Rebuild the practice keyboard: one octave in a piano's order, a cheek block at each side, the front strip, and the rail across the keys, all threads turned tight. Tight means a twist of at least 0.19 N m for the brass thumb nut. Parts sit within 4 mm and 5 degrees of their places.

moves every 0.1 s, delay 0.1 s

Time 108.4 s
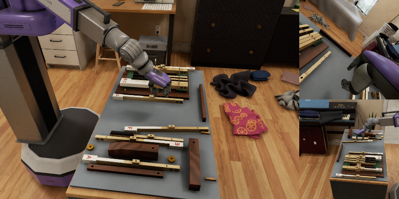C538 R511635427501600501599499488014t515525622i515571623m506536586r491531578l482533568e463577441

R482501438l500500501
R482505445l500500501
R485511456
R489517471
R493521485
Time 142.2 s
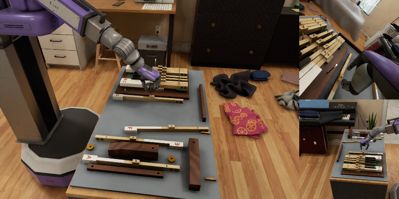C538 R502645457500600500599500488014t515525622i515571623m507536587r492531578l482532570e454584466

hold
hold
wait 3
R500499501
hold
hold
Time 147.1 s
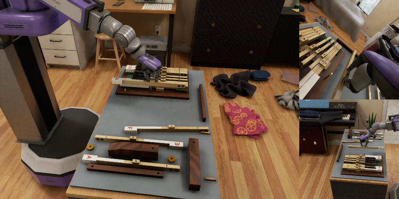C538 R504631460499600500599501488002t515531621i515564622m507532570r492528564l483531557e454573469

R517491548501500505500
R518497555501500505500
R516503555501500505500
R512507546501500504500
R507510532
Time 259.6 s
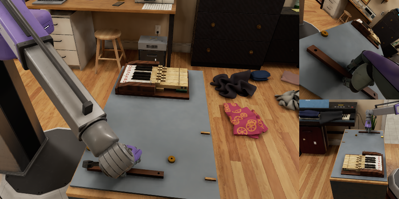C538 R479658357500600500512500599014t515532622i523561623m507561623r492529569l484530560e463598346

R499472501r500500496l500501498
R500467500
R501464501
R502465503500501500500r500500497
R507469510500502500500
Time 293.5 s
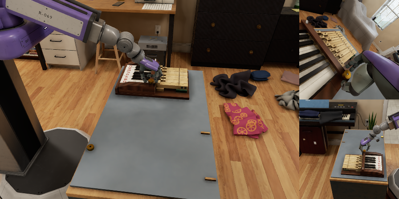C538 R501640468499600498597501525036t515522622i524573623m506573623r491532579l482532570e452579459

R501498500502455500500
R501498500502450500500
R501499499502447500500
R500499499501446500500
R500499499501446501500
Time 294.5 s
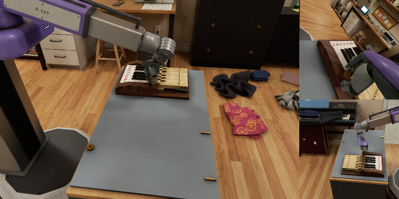C538 R501640468501600499451501587036t515522622i524573623m506573623r491532579l482532570e491581446

R500499500500447502500
R500499500499449502500
R500498500499458501500
R499498500500470501500
R499499500500484501500
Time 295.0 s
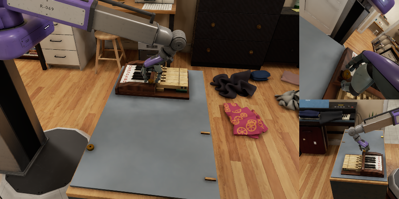C538 R501640468501600500402501520036t515522622i524573623m506573623r491532579l482532570e505582464

hold
R499499499
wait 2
Ri500499500m500499500
R500499499500501500500t500504500i500496500m500496500
R500499499500502500500t500507500i500492500m500492500
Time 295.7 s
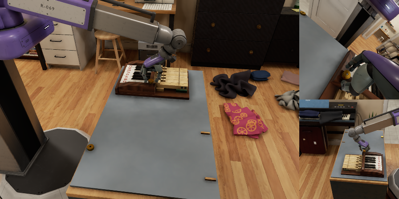C538 R501640468500600500401500511036t515522622i524573623m506572623r491532579l482532570e505582467

R499499499500502500500t500510500i500490500m500490500
R499499500500502499500t500510500i500494500m500494500
R499499500500502499500t500504500i500494499m500494500
R499499499500504500500t500502499i499498500m500497499
R499499499500512500500t501509496i499495499m500494497r500499496l501500498
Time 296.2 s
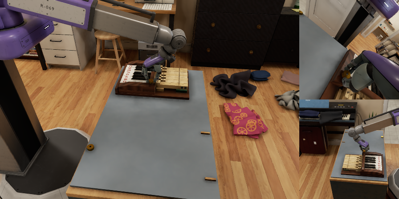C538 R501640468500600500401500515019t515530623i524563623m506564624r491532579l482532570e505582466

R500499499500523500500t502515494i498493498m500492496l501499496
R500499499501536500500t502516494i499492498m500491496r500499496l502499496
R499499499501547500500i499491498m500489496r500499496l502499496
R499499500500552499500r500499496l501500496
R499499500500553499500r500499496l501499496
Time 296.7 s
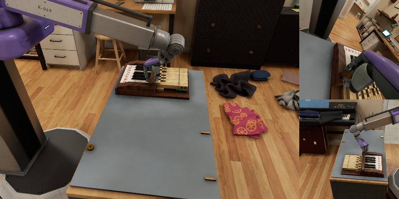C538 R501640468500600499427500568017t515531621i524562623m507563623r491530574l483531565e502582455

R499499499501553499500i498492498r500499496l501499496
R499499499501552499500t502516494m499490496r500499496l501500496
R499499499500552499500
R499499500500552499500r500499496
R499499500500553499500r500500496l500500498
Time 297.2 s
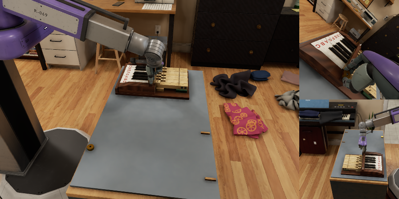C538 R501640468500600499514501599016t515531621i524562623m506563623r492529569l484531559e481581443

R499498500500553499500
R499499500500553499500r500500496
R499499500500552499500
R499499499499546499500
R499499500499540499500
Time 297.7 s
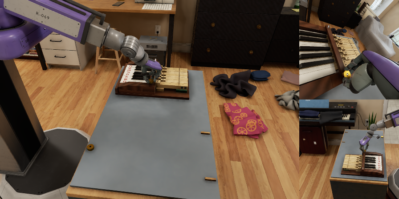C538 R501640468499600500589501546016t514531621i524562623m506563623r492529565l484530556e457579451

R499499500499537499500
R499499500500536500500
R499499500500536500500
R500499500499538500500
R500499500499545500500t504516495r500500497
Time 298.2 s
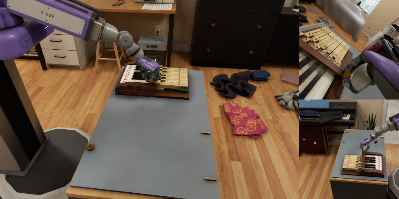C538 R501640468500600501598501481016t514531621i524562623m506563623r492529565l484530556e451579465

R500498500499551500500
R500498500498553500500
R500498500498553501500
R500498500499553501500
R500498499499554501500
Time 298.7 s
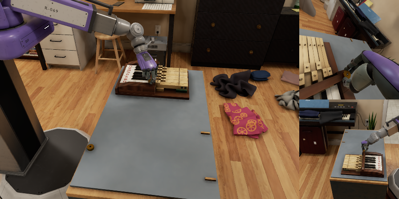C538 R501640468501600501545500411016t514531622i524562623m506563623r492528564l483530556e460580483

R500499500499553501500
R500498500500553501500
R500498500500553501500
R500498500500554502500
R500498499501553502500
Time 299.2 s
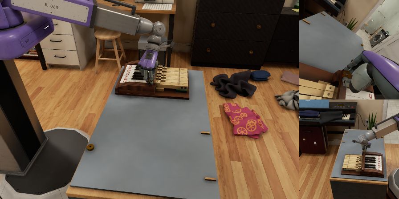C538 R501640468502600500452501412016t515531622i524562623m506563623r492528564l483530556e485581489

R500498499501550501500
R500498499500541501500
R500498499500529502500
R500498499501514502500
R500498499501505501500
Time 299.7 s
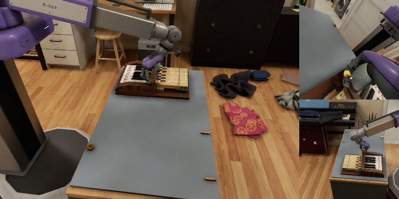C538 R501640468501600499406500465016t515531622i524562623m506563623r492528564l483530556e501582479

hold
hold
R500498500500499500500t502510497i499495499m500493497r500500499
Rt501502500i500499500m500498500r500500499l500500501
R500498499500499500500t500499500i500501500m500501500r499500500l500500499
R500498499500497500500r500500499l501500500
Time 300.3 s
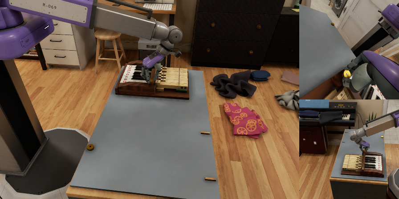C538 R501640468500600499406500466018t515530622i525563623m506564624r492528564l483530556e502582478

R500498499500488500500t500499500r500500499l501500500
R499499500500477500500t500499500i500501500m500500499r501500500l500500501
R499499500500464500500t500496500i500506500m500503499r499500500
R499499499500453500500t500493500i500512500m500509499r499501504l500500505
R499499499500448500500i500509500m500508500r499501506l500501510
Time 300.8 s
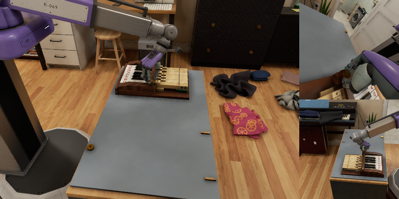C538 R502640468500600500427500432025t515527622i524568624m506567623r492528565l483530556e498582484

R499499500500447500500i499503499m500504500r500500506l500500507
R499499500499446500500r500502507l500500506
R499499499499446499500r500502506l499501507
R498499499500446499500
R498499499500447499500l500502504
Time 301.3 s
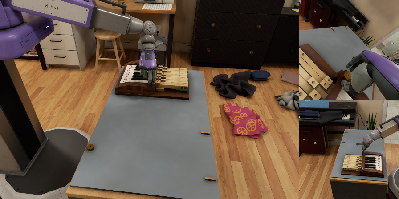C538 R502640469499600500515500401036t515522622i523573623m506573623r492531576l482531567e474581489

R499499499500447499500r500500501
R499499499500447500500l500501502
R499499499501448499500
R498499499501450499500l500500501
R498499499501455499500
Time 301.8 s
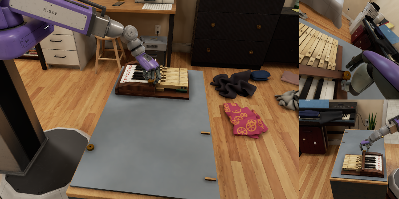C538 R502640469499600499589501455036t515522622i523573623m506573623r492531578l482532570e454579476

R499499499501460499500
R500499498501463500500
R500499498501463500500
R500499498501462500500
R500499499501460499500
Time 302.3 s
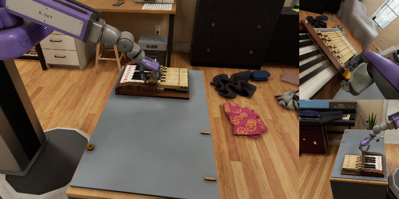C538 R501640468499600499597501525036t515522622i523573623m506573623r492531578l482532570e452579459

R501498500502455500500
R501498500502450500500
R501499499502447500500
R500499499501446501500
R500499499501446501500
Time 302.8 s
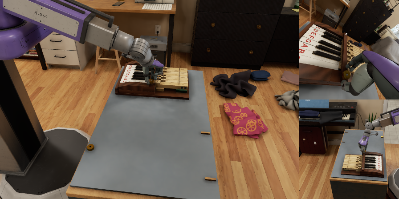C538 R501640468501600499544501590036t515522622i523573623m506573623r492531578l482532570e466580446

R500499500501446501500
R500499499501447501500
R500499500500447502500
R500499500500447502500
R500498500500446501500
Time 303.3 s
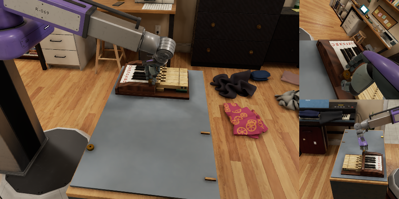C538 R502640468501600499451501587036t515522622i523573623m506573623r492531578l482532570e492581446

R499499499500446501500
R499499500499449501500
R500499500499458501500
R500498500499470501500
R499498499500484501500
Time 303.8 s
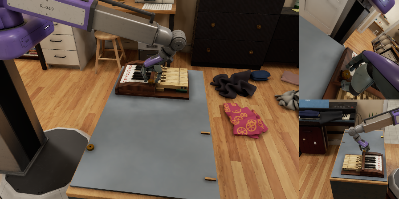C538 R502640468501600500402501520036t515522622i523573623m506573623r492531578l482532570e505582464

hold
hold
Ri500501500
R499499500500501500500t500504500i500498500m500496500
R499499500500502500500t500507500i500494500m500493500
R500499499500502500500t500510500i500491500m500490500
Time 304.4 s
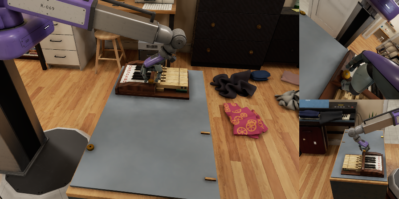C538 R501640469500600500401500512032t515524622i523572623m506571623r492531578l482532570e505582467

R500499499500502500500t500510500i500490500
R499499499500503500500t500504500i500496500m500495500
R499499499500504500500i500499500m500498499
R499500499500512500500t501508497i499497499m500496498r500500497l501500498
R499500499500523500500t502515494i499494498m500493497r500499496l502499496
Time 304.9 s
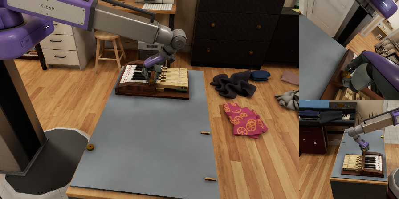C538 R502640469500600500402500518019t514531623i524565623m506564623r492531578l482532570e506582466

R499499499500536500500t503517494i499493498m500492497r500499496
R499499499500547499500t503517494i499492498m499491497r500499496l502499496
R499499499501552499500r500499496l501499496
R499499499501553499500r500499496l501499496
R499499500501553500500m500492497r500499496l501499496
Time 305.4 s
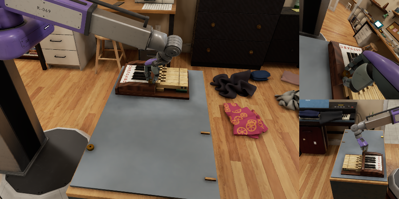C538 R502640468500600499441501581016t515532622i524564623m506563623r492530573l483530564e499581451

R498499500501553500500r500499496l501500497
R498499500501554499500i499492498r500499496l501500497
R499499500500554499500r500499496
R499499501500554499500r500499496l500501498
R499499501500554499500
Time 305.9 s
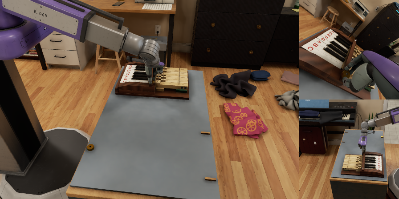C538 R502640468499600499532501595016t515532622i524564623m506562623r492528567l484530559e476580443

R499499501500554499500
R499499501500552499500
R499499501500546498500t504517494r500501498
R499499501499541498500
R500499501499538499500
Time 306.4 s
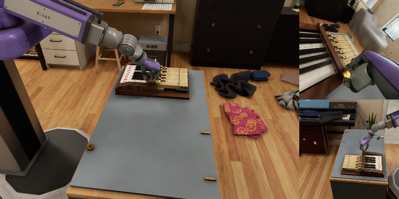C538 R501640468499600500594501533016t514531622i524563622m506562623r492528565l483531557e455579454

R500499501500536499500
R500499501500537499500r499501498
R500499501500538499500
R501499501499545499500
R501499501499551500500
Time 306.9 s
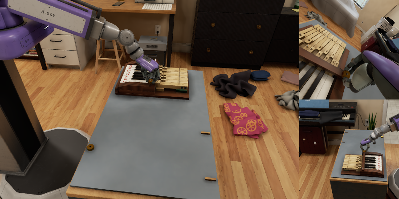C538 R501640468499600501594501466016t514531622i524563622m506562623r492529565l483531557e451579468

R501498501499553499500
R501498501499553499500
R501499500499554500500
R502498500499553501500t504518493r500500498
R502498500500554501500
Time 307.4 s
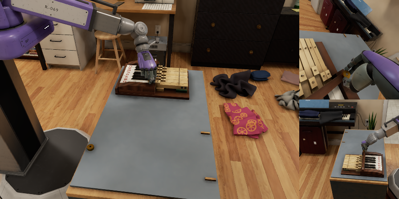C538 R501640468501600500527500404016t514531622i524563622m506562623r492529565l483531557e465580486

R502499500500554500500
R501499499500554500500
R501498499500553501500
R501498499500553501500t506517494
R501498499500550501500
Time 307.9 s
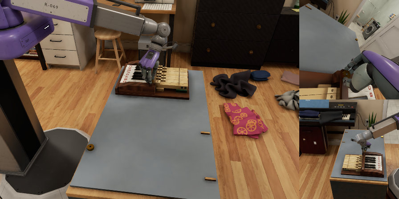C538 R501640469501600500436501423016t514532622i524564623m506563623r492529564l483531557e490581488

R500498498500541501500
R500498498500529501500
R500498499500515501500
hold
hold
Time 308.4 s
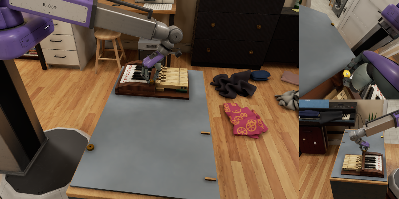C538 R502640469500600499406500467016t514532622i524564623m506563623r492529564l483531557e503582478

R500499498t505515495
R500499498500499499500t502507498i499497500m500496499r500500499l501500500
R499499498t501500500i500501500m500501500r500500499l500500499
R499499498500497500500t500499500r499500500l500500501
R500500498500487500500i500501500m500501500r499500500l500500501
R500500499500476500500t501500500i500501500m500501500r500500501
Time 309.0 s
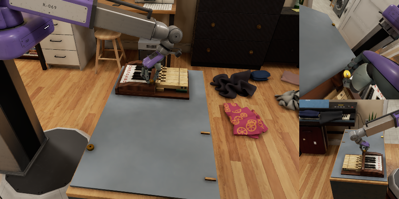C538 R502640468500600500407500463020t513530622i524565623m506564623r492529564l483531557e502582478

R499499499500462500500t501499500i500502500m500502500r501500500
R499499499500450500500t501494500i500506500m500506500r500500502l500500502
R499499499500444500500t501492500i500509500m500509499r500500505l500500506
R499499500499444500500i500506500m500506499r499502509l500499507
R499498500499444499500l500501506
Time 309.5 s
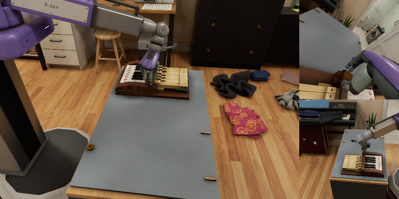C538 R502640468500600500462500407034t514524622i524573623m506573623r492529569l482531561e488582488

R499498499500444499500i500499500r499502506l500501503
R498499499500443500500i500499500r500501504l500502506
R498499500500443499500l500501506
R499499500500444499500r500500502
R499499499500445499500
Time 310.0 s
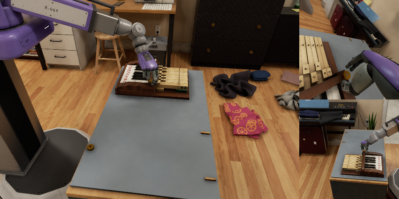C538 R502640468499600500559500419036t515522622i524573623m506574622r492531578l482532569e462580484

R499499499501449499500
R498499499501454499500
R499499499501458499500
R500499498501462499500
R500499498501464500500
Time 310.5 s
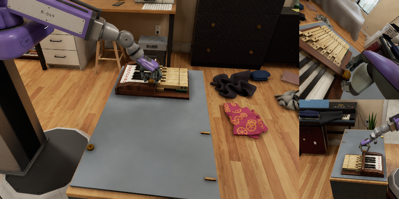C538 R501640468499600499600501492036t515522622i524573623m506574622r491531578l482532570e451579466

R500498498501465500500
R500498499501467499500
R500498500502473499500
R500499500502485500500
R501499499501495500500
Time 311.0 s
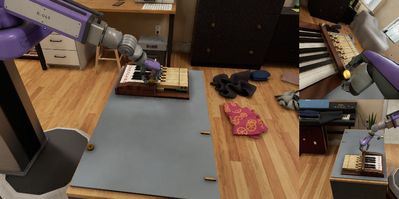C538 R501640468500600499589500546036t515522622i524573623m506574622r491531578l482532570e455579454

hold
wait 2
R499500501t500501500
R498501502500501500500t500505500i500497500m500497500
Ri500496500m500496500
R499500500500501500500t500505500i500496500
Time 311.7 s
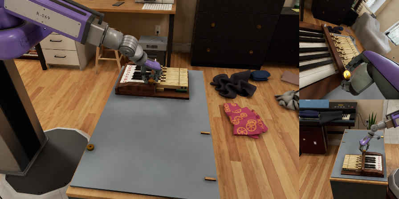C538 R501640469500600500588500547034t515523622i524572623m506573622r491531578l482532570e456580453

Rt500505500i500496500m500496500
R499499499500501500500t500504500i500496500m500496500
Rt500499500i500496500m500496500
Rt500499500i500496500m500496501
R500499500500501500500i500496500m500496501
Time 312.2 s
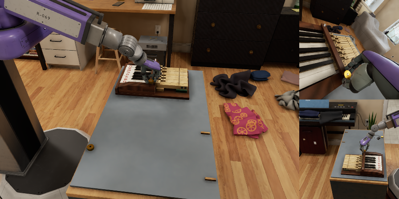C538 R501640469500600499589500546022t515529622i524565623m506566622r491531578l482532570e455580453

Ri500495499m500495500
Ri500495499
Rt501508498i499497499m500496498r500500499
R499499499501501500500t502520493i498492498m500490496r500499497l501500498
R499499499501502500500t504530487i497486496m499485493r500499496l501499496
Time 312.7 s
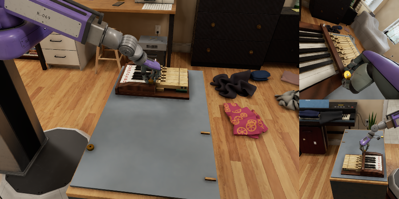C538 R501640469500600499589500545019t515528622i524561623m506563623r491531578l482532570e455579454

R499499499500508500500t504532486i497483495m499483492r500499496l502499496
R500499499500514500500t504531486r500499496l502499496
R500499499500518500500m500483492r500499496l501499496
R499499499500518500500r500499496l501499496
R499499499499518500500m499482491r500499496l501499496
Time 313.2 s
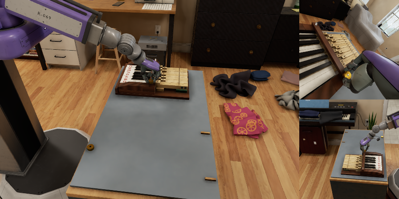C538 R501640469500600500596500528015t514530622i524560622m506562623r492530573l484530564e453579457

R499499499499518500500t506530486r500499496
R499499498500518500500i497486496r500499496l500500498
R499499498500518500500r500499496l500501499
R499499498500518500500
R498499498500518500500t508530486i498487496r500500496l500501499
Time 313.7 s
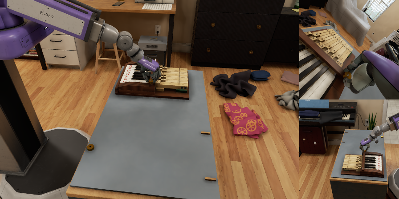C538 R501640469500600500600500496014t512531622i523558622m508563623r492528568l484530559e451579464

R498499497500519500500
R498499498499519500500m497480490l500501499
R498499498499519500500
R498499498499517500500
R499499498500511500500t508526488i497489496m505487494r500501498
